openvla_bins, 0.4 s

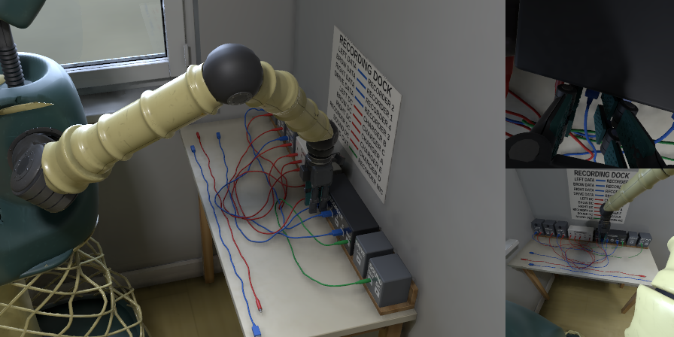R 178 96 1712, 0 81 59, 26 57 -78, 25. Base. Camera 1904, 0 -81 -59

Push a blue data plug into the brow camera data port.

122 109 113 128 127 128 57 128 128 128
